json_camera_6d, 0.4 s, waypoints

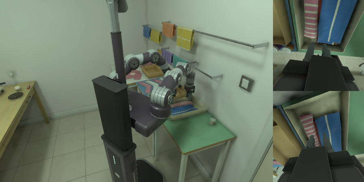R 473 59 1449, 9 85 52, 21 49 -85, 30. L 303 93 1418, 7 86 50, 21 48 -85, 30. Base. Camera 927, -6 -86 -50
{"right": {"position": [0.473, 0.059, 1.449], "rotation": [0.973, -0.185, 0.137, 0.212, 0.490, -0.845], "gripper": 0.030}, "left": {"position": [0.303, 0.093, 1.418], "rotation": [0.974, -0.169, 0.148, 0.213, 0.480, -0.851], "gripper": 0.030}, "base": [0.000, 0.000, 0.000]}

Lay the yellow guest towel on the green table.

{"right": {"position": [0.472, 0.055, 1.444], "rotation": [0.974, -0.182, 0.139, 0.212, 0.488, -0.847], "gripper": 0.030}, "left": {"position": [0.301, 0.088, 1.416], "rotation": [0.975, -0.166, 0.151, 0.214, 0.480, -0.851], "gripper": 0.030}, "base": [0.000, 0.000, 0.000]}
